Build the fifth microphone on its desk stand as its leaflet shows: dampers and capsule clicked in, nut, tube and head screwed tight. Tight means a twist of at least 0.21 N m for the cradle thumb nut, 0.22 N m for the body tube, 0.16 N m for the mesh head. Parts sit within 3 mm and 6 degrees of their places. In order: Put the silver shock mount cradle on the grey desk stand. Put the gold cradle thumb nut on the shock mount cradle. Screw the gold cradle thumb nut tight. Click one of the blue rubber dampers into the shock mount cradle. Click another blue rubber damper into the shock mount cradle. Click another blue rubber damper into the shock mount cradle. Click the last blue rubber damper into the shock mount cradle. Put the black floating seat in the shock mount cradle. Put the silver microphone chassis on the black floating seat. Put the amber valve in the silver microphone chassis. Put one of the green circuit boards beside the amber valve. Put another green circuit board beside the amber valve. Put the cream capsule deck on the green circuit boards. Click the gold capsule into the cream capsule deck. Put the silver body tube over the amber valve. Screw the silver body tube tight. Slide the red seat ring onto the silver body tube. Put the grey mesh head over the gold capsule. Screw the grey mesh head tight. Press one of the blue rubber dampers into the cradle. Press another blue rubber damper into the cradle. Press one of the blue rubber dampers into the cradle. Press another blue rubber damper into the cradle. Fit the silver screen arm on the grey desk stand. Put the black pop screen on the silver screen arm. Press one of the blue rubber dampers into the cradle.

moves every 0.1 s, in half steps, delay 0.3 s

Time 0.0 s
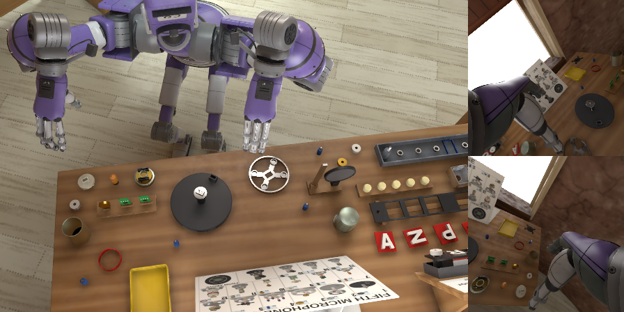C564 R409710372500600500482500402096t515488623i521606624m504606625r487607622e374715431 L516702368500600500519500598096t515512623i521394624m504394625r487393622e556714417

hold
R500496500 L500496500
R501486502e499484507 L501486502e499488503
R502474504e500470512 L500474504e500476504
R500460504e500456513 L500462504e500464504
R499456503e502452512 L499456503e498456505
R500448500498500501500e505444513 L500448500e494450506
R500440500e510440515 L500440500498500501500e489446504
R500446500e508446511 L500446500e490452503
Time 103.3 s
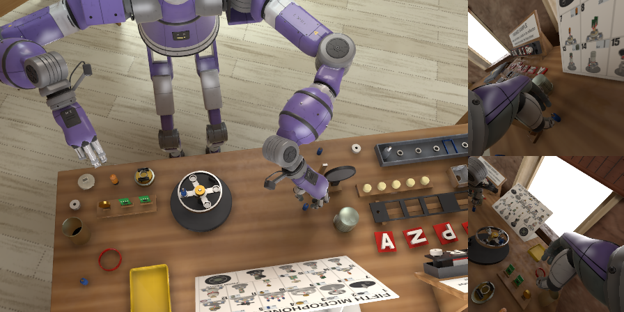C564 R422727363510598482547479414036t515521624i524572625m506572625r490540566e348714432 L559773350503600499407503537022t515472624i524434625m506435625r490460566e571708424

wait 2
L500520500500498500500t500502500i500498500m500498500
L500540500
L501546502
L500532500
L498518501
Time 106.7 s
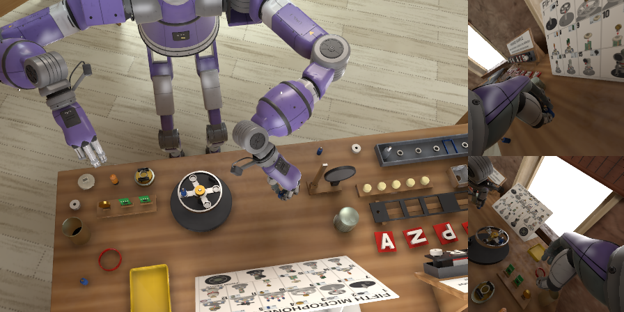C564 R422727363510598482547479414036t515521624i524572625m506572625r490540566e348714432 L535762352503600498411504546003t514462624i525442626m506446624r490459557e566704418

L374474512500514500500i496512495e416450459
L395488512500512500500e420460466
L429504507e446486480
L459512504501504502500
L483508502
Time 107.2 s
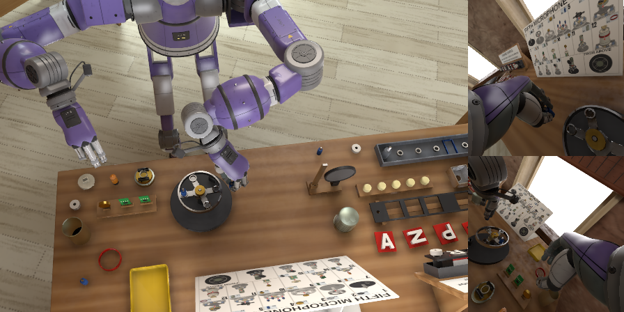C564 R422727363510598482547479414036t515521624i524572625m506572625r490540566e348714432 L500754356504600498419504558003t515462624i524441626m506446624r490457556e544694405

hold
hold
Lt502485494i498514495m500503499
hold
hold
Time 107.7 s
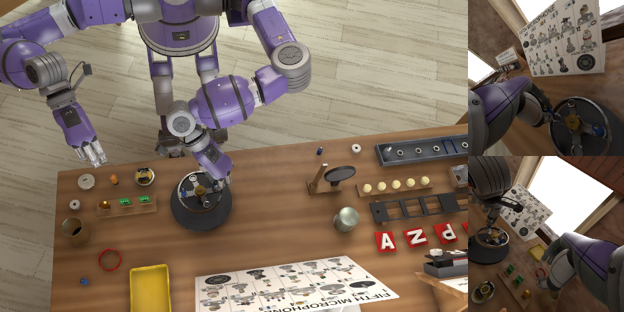C564 R422727363510598482547479414036t515521624i524572625m506572625r490540566e348714432 L494756357503600498420504560003t515462624i524441626m506447624r490457556e540695404

hold
L500504500498500501500
L500508500496500502500
L501510502494500501500
L501512502492500502500
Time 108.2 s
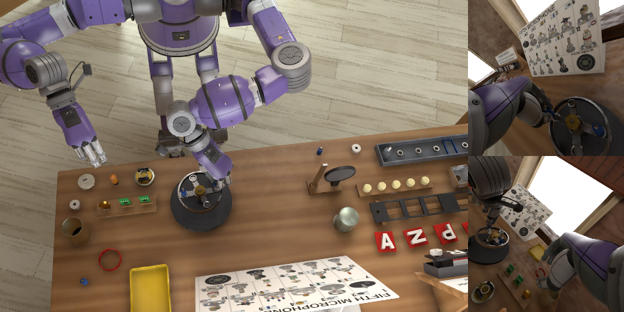C564 R422727363510598482547479414036t515521624i524572625m506572625r490540566e348714432 L494756357503600498420504560003t514462624i525442626m506446625r490457556e540695404

L498512501
L498512501
L500512500
L500512500
L500512500
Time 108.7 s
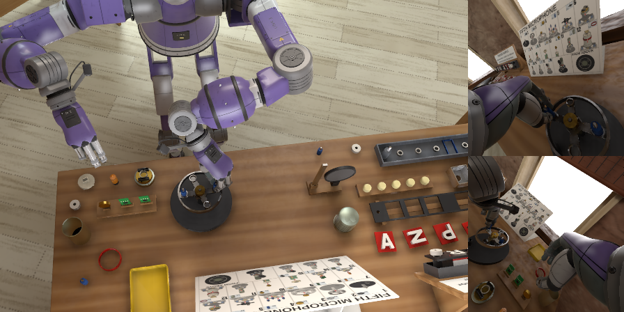C564 R422727363510598482547479414036t515521624i524572625m506572625r490540566e348714432 L494758357502600494420505560003t514462624i525442626m506446625r490457556e541697404

L500512500
L500512500
L500514500
L500500500
Li496514494
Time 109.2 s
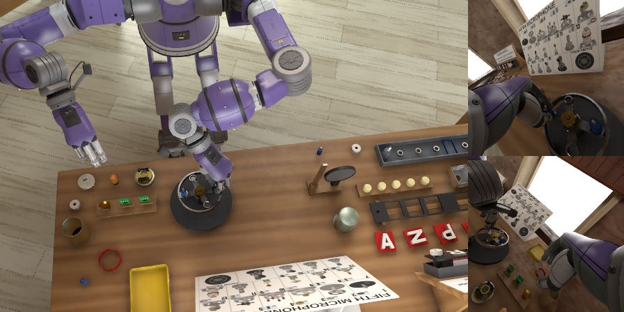C564 R422727363510598482547479414036t515521624i524572625m506572625r490540566e348714432 L494761357502600494420505560003t514462624i525442626m506446624r490457556e541699404

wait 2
Li497513495m500502499
hold
R499502498t500502500i500498500m500498500 Lt503488496i498511496
R496514480500502500500t500503500 Lt501495499i499504499m500501500
R490528453503504501500t501516497i499492499m500493498r500501498 Lt500501500i500499500m500499500
R484546425504508503500t500503500i500497500m500497500r500501500 Lt500501500m500499500
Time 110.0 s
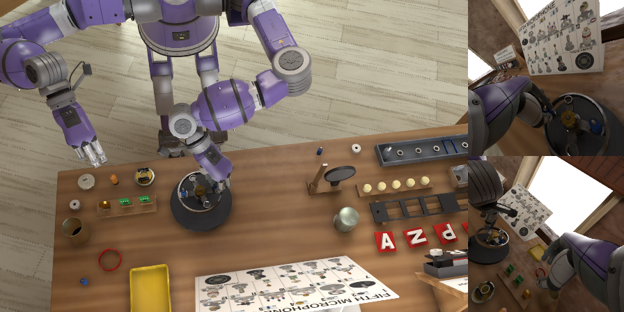C564 R422727363510598482547479414036t515521624i524572625m506572625r490540566e348714432 L494761357502600494420505560003t514462624i524442626m506447624r490457556e541699404

R480558404506514503500t500509498i500495499m500495499r500500499 Lt500502500i499499500m500498500
R477566392506516503500t499495501i501501500m500501501r500500501 Lt500502500i499498500m500497500
R478568389506518503500 L499496498t500505500i499495499m500493500r500500501
R477570387507520505500t500495502i500502501r500500501 L502474499t501507500i500494499m500488501r500501505
R476568390507520505500t500498501 L506448503500504500500i500496499
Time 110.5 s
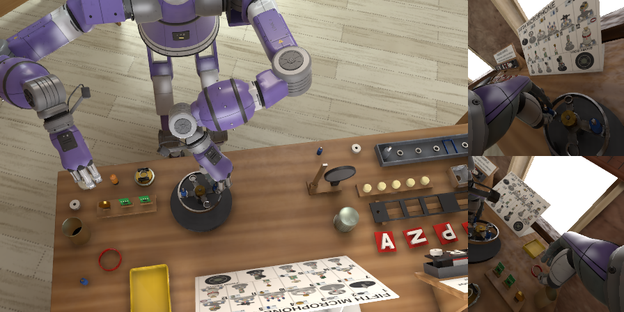C564 R419736349508598484542482411022t515530623i523566625m506567625r490541565e354722425 L494761357502600494420505560007t514464624i524440626m506445624r490457556e541699404

R475568388506520503500 L536430519498524496500i500499500m501496500r500501505
R476568390506520503500 L569426535497546495500m501500500r500501505e604444557
R477570392506518503500 L594432547494564494500r500501505e638450591
R480570397505516504500 L598442551493572492500e649472619
R483568418504514503500 L598450551493578492500e647490648
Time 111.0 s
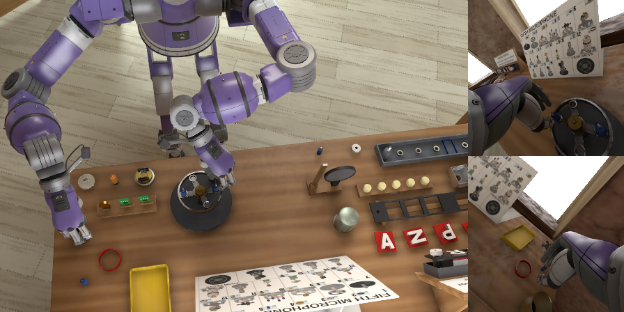C564 R412755318503600492526492404026t515526624i524568626m506568625r490540566e373731407 L499750359503600492427507568022t515471624i524434625m506434625r490459561e552691410

R487556448 L595452548492576493500
R493536474498504501500 L597454552493574495500
R496512489 L601450552492570498500
L590454544491556500500
L570464532494536501500
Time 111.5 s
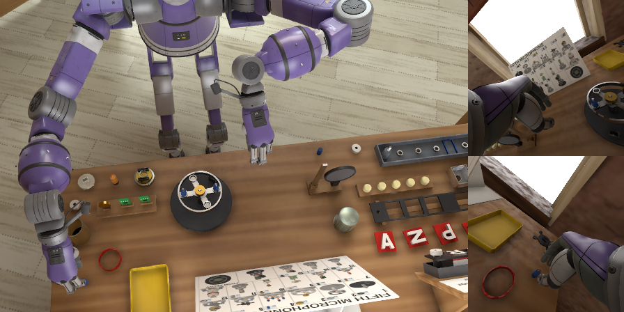C564 R408772298501600498516498401026t515526624i524568626m506568625r490540566e390730396 L523736372502599484483516597022t515472624i524434625m507434625r490460566e586689448

L539480517497518499500
R497502499 L516492505500508500500
L503500501
hold
hold
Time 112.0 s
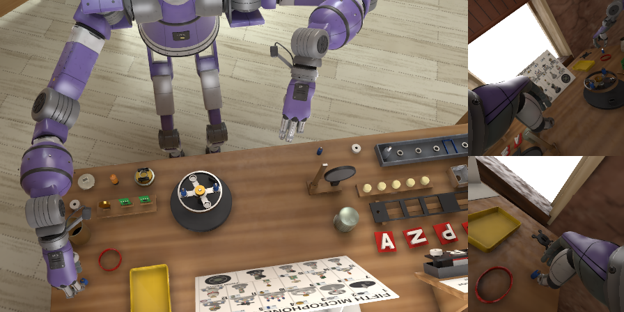C564 R408772297501600497515496401026t515526624i524568626m506568625r490540566e390730396 L540727380496598479519521596022t515472624i524435625m507434625r490460566e593696473

hold
hold
R500522500501502502500
R500542500
R500544500
R499532498
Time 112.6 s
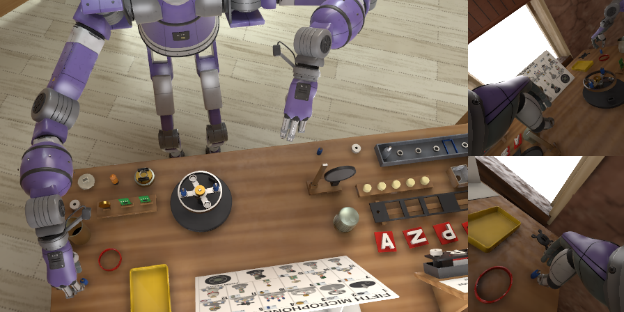C564 R408773297501600496515496401026t515526624i524568626m506568625r490540566e390731396 L541727380496598480520521596022t515472624i524434625m507434625r490460566e593696473

R502518499
hold
R500500500
hold
hold
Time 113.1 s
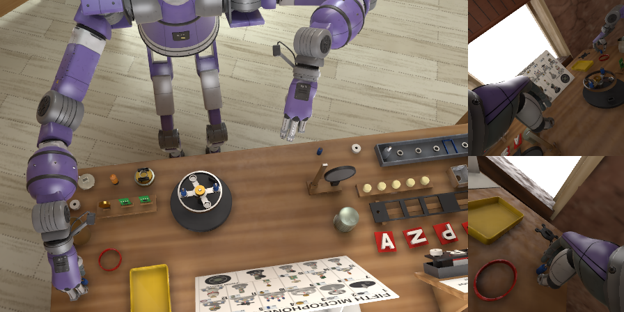C564 R408781297500600497514497401026t515526624i524568626m506568625r490540566e392733396 L541727380496598480520521596022t515472624i524434625m507434625r490460566e593696473

Rt500506500i500494500m500495500
hold
Ri500494500m500495500
Rt500505500i500494500m500495500
Rt500504500i500494500m500495500
Rt500504500i500494500m500495500
Rt500500499i500498499m500495500
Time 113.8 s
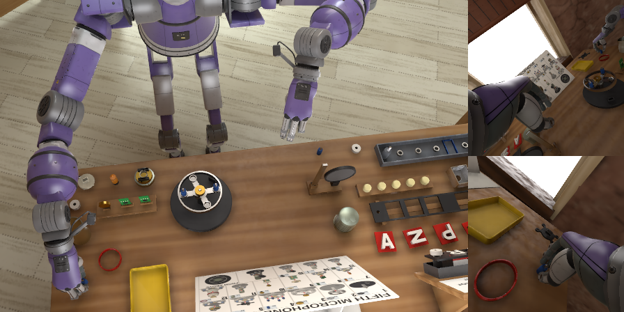C564 R408781297500600497514497401016t515532624i524562626m506563625r490540566e392733396 L541727380496598480520521596022t515472624i524435625m507434625r490460566e593696473

Rm500495500
Rm500495500
Ri500498500m500499500
Rt501508498i499496499m500498498r500500499
Rt501514497i498493498m500496497r500500497
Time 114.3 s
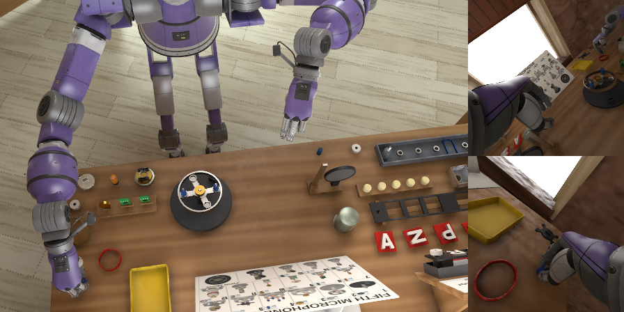C564 R408781297500600497514497401009t515533624i524558626m506555625r490540566e392733396 L541727380496598480520521596022t515472624i524435625m507434625r490460566e593696473

R500490500t502515496i498492497m500495497
R500476500i498491497r500500497
R509454509t502514495m499494497r500500497
R525438525i498490496r500500497
R547432545r500500497e462498518
